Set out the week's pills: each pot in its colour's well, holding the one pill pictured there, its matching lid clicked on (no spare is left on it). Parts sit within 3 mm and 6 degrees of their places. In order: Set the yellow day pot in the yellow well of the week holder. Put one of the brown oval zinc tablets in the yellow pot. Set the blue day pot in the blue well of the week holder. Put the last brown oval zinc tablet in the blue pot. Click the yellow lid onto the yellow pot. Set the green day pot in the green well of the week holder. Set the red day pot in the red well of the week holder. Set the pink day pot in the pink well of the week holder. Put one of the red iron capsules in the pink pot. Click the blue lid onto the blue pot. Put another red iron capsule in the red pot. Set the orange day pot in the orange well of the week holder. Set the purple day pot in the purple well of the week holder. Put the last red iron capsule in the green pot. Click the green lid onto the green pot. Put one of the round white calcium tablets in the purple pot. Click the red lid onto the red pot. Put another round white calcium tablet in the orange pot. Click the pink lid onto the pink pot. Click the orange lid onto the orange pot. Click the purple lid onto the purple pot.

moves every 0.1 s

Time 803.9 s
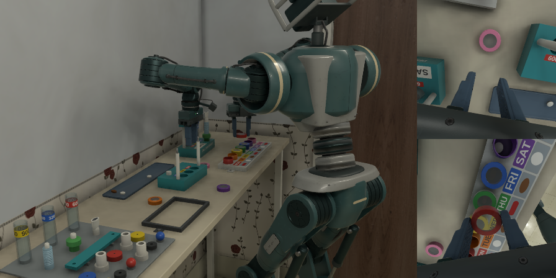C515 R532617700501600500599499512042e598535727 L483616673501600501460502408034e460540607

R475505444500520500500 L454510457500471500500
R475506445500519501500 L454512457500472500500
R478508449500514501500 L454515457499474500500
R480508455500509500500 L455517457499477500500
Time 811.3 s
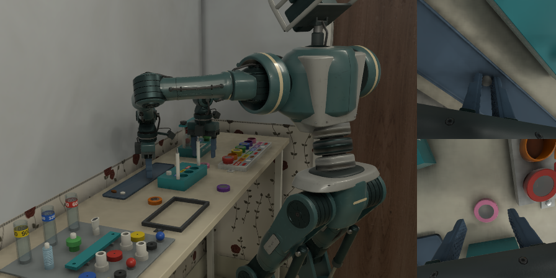C515 R496628672501600499592498461063e562549697 L448636642500600501512501401015e459549574

hold
hold
R500510500500500500492
R499519499
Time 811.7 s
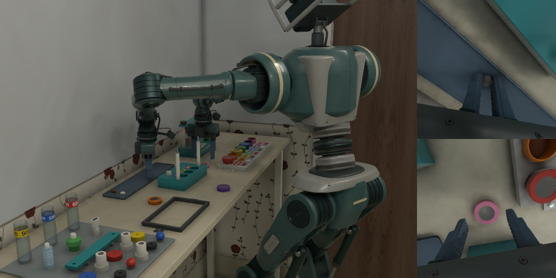C515 R496630672501600499592499461055e562550697 L448636642500600501512501401015e459549574

R499521499
R500517500
R500512500
R500508499
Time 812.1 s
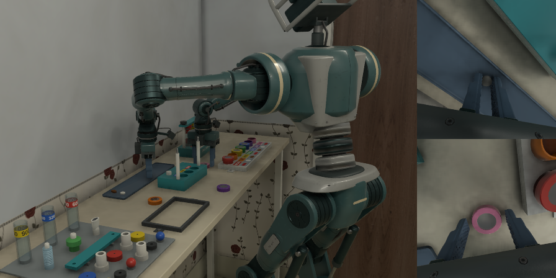C515 R496637672501600499592499461055e561554695 L448636642500600501512501401015e459549574

hold
hold
hold
R500500501500500500477
R500501501
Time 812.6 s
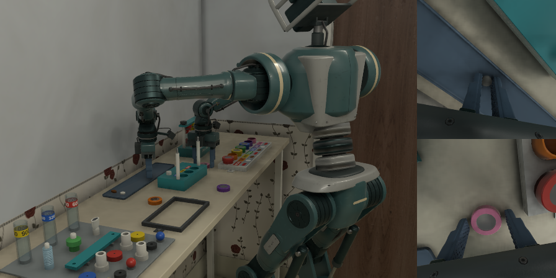C515 R496637671501600499592499461050e561555695 L448636642500600501512501401015e459549574

hold
hold
hold
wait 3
R500492500e502497503 L500493500
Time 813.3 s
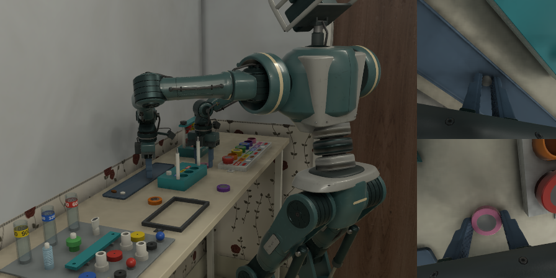C515 R496637672501600499592499461042e561555695 L448636642500600501512501401015e459549574

R501483502e504492507 L502485502500499500500
R507472511 L511475509500498500500
R516467522 L521471517500497500500
R525468535 L533472527500493500500e497489517
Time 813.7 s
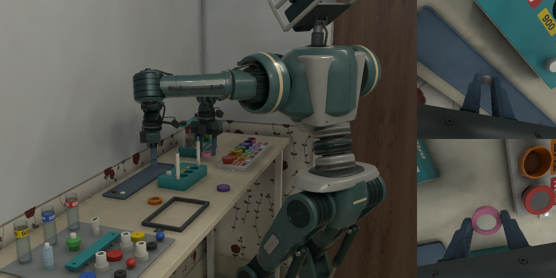C515 R501625678501600500592499462042e565548702 L454625647500600501516501401015e459547574

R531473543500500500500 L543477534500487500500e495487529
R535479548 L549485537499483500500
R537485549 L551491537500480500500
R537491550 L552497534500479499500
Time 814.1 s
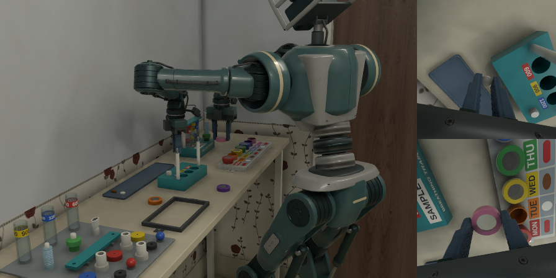C515 R516617697500600500592500461042e580539718 L475620661500600501540501408015e458543589

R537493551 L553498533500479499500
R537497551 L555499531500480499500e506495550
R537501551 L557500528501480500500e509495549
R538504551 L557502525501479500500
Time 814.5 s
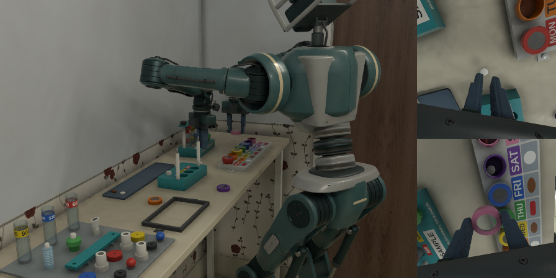C515 R531616718500600499592499462042e599538728 L498619673500600501564500423012e460541609

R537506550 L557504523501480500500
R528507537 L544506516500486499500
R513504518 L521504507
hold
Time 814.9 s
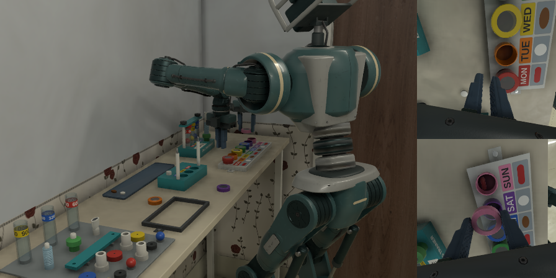C515 R541618731501600499592499461042e611539732 L513621678501600501576500435012e465543624

hold
hold
hold
R500500500 L494496497500499500522
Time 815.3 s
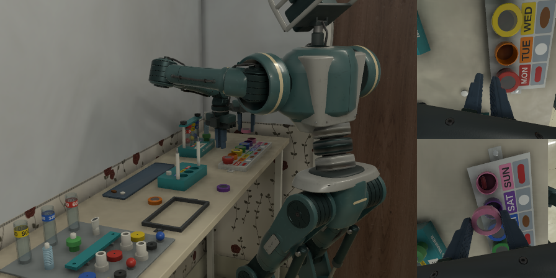C515 R541618730501600500592499461042e611539732 L512621678501600501576500435014e465543624

L487492493500496500500
L475495488500490500500
L467504484500485500500
L465518483500481500500
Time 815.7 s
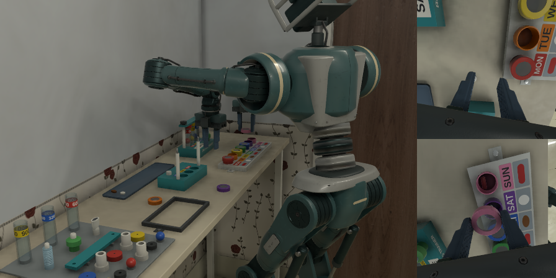C515 R541618730501600500592499461042e611539732 L501621673501600501585500448034e461543615

L470528485500481500500
L480526490500488501500
L489519495500495501500
L496509498
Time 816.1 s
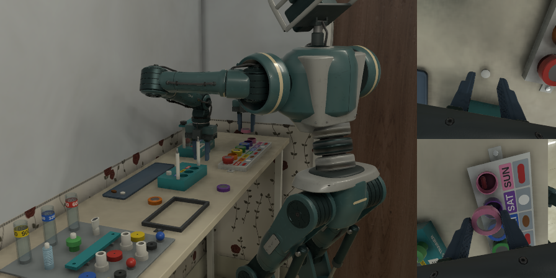C515 R541618730501600500592499461042e611539732 L494630670501600501592500461034e459548608

L499503499
hold
hold
R503496504 L500507500500500500491
R507493510 L500513500
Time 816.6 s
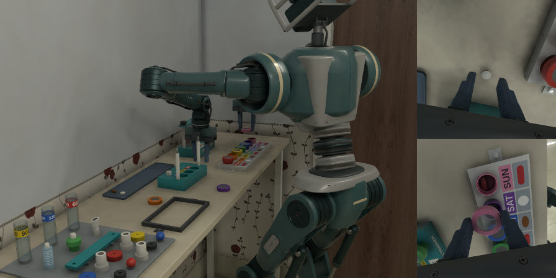C515 R541617731501600500592499462042e611539732 L494632669501600501592500461028e459548608

R513498518 L500515500
R517507523 L500511501e501503504
R514513519 L501508501e501501504
R508514511 L500505500
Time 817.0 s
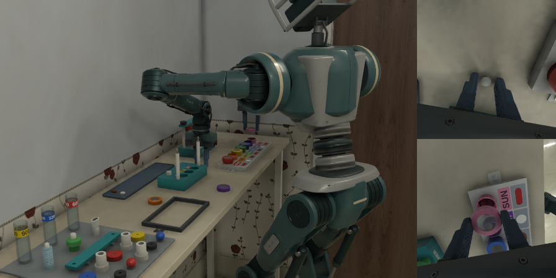C515 R547620739501600499592499461042e617540733 L494637670501600501592500461025e460550610

R504509504
hold
hold
L500500500500500500487
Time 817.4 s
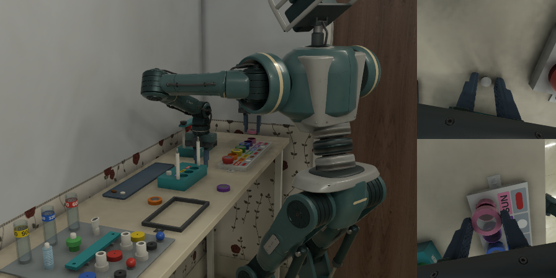C515 R548622740501600499592499461042e617542734 L494637670501600501592500461025e460551610

hold
hold
hold
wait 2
R499506500 L500491500
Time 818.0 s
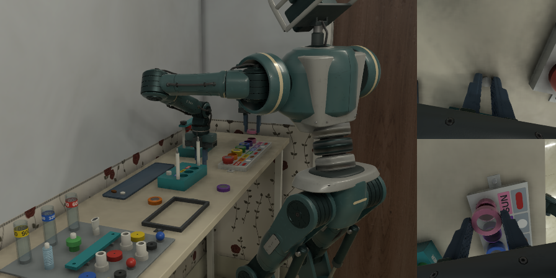C515 R548622740501600499592499461042e617541734 L494637669501600501592500461015e460551610

R499512500 L502481501
R500514500 L509471504
R500512501 L520468508
R500511501 L536472515
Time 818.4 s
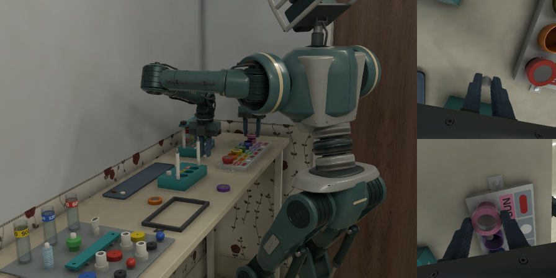C515 R548627740501600499592499461042e616544734 L499625672500600501592500461015e460546610

R500510500 L548481521e513490540
R500508500 L553493522e519494548
R500506500 L549501521
L536507514
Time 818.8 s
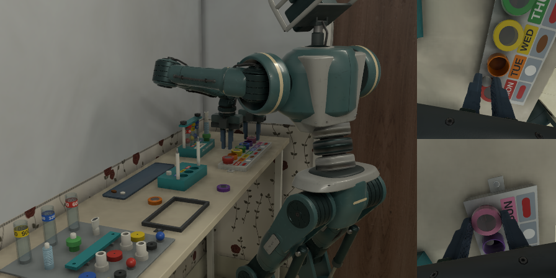C515 R548630740501600499592499461042e615546734 L520622680500600501592500461015e467544628

L521507509
L509505504
hold
R500501500
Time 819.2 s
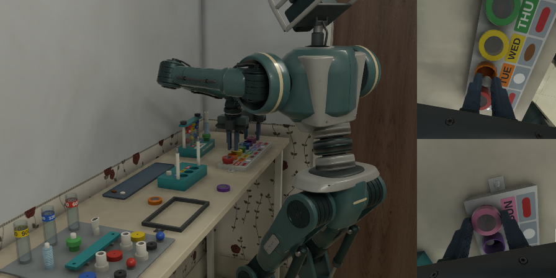C515 R548630740501600499592499462042e615546734 L524624682501600501592500461015e470546634

hold
hold
hold
R500506500 L499507500
R500510500 L499512500
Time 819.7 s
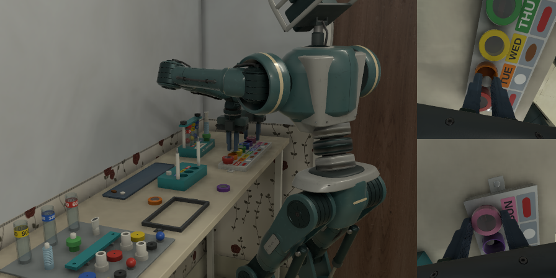C515 R548630740501600500592499461042e615546734 L524626681501600501592500461015e470546633

R500513500 L499511501
R500516500 L500506501
L500503501
L499502501500500499509
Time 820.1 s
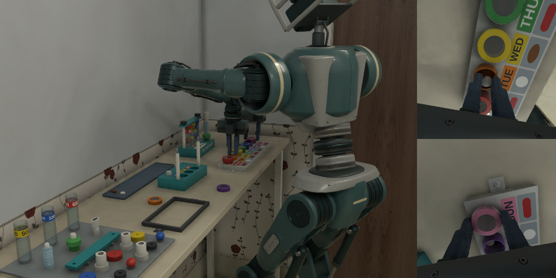C515 R548630740501600500592499461042e615546734 L524628681501600501592500461015e470548634

R500509500 L499501502
R500504500499500500511 L499500502
R500502500
R500499500
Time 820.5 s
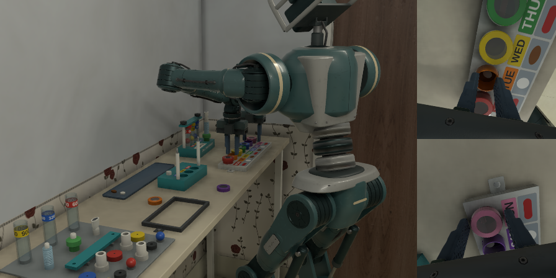C515 R548631740501600499592498462053e615547734 L524628682502600501592499461024e470548633

hold
hold
hold
R500491500 L500493500
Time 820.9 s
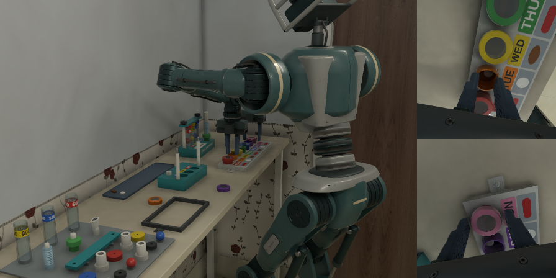C515 R548631740501600499592499461053e615547734 L524628682501600501592499461024e470548633

R499482498 L498485499
R496477486 L486478496
R493477471 L472477492500502500500
R487480455498499501500 L457478487500505500500
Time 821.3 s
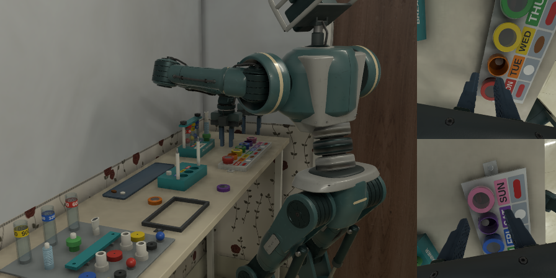C515 R545621732500600499592499462053e616542733 L516619680501600501591499459024e467544628

R484485443496497501510e486489496 L448482482500508501540
R483490437494496502500e481493495 L443487477499512501500
R483493435493496502500e478497494 L443493473499516500500
R483495435491496503500 L445498467500518500500
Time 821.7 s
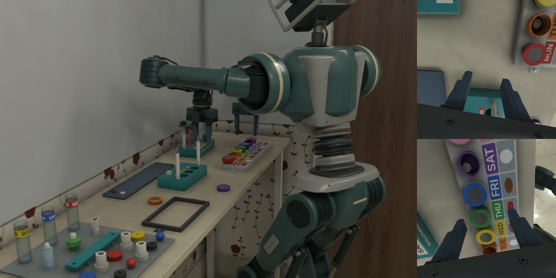C515 R538617706498600491594499467063e608539732 L492614670501600501582500443048e460541607

R483496435491495503500 L448502462500519500500
R483497435491495503500 L453505457499519500500e498504444
R483499434491495502500 L458506453499519501500e502504442
R483502435491495502500 L466506448500520501500
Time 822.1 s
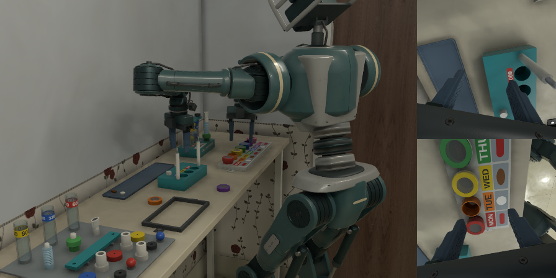C515 R531616679495597478596499474063e597541728 L473616652500600501564501423064e458543583

R483502435491496502500 L472505444500520500500
R483504435491496502500 L478506440499519500500
R483504436491495502500 L482505439499519500500
R483506436491495502500 L486507438500519500500e533516439
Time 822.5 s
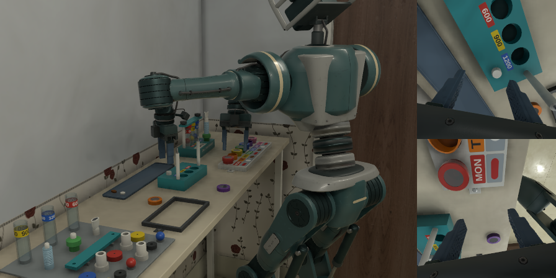C515 R523618652495594466598498480063e582547720 L464618627500600501540501409064e466547556

R484508436491495502500 L488508438500518500500e539517442
R484509436491496502500 L491511437499517500500e543517447
R484510437492497502500 L493513439499516501500e545512454
R485513441495497501500 L494515442499512500500e543509463
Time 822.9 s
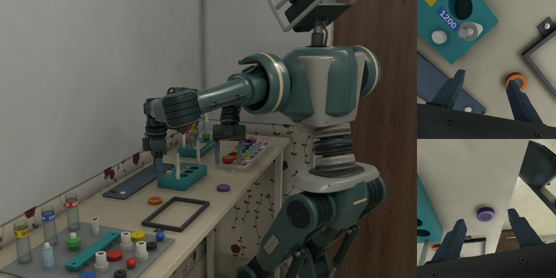C515 R516622625495589455599499486063e569556706 L460623601499600501518501402064e483554533

R487514449497498501500 L494514448499508500500e539506471
R490512463 L496512462
R494509478 L498508477500502500500
R497505491 L499503489
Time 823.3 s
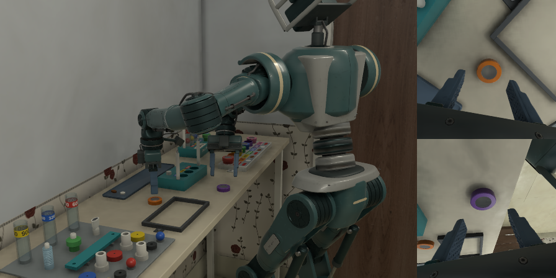C515 R512626612495588453599499487063e561560694 L458627587499600501512501401064e496556524

R499502498
L500500500
hold
R500502500499500500492 L500502500500500500492
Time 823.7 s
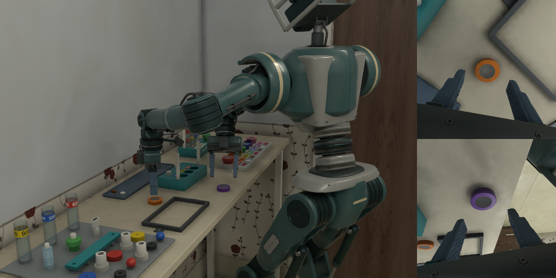C515 R512627611495588453599499487063e561560693 L458627587499600501512501401063e496556524

R500509500 L501509500
R500517500500500500500 L502518500
R500520500 L502520500
R500518500 L501517500
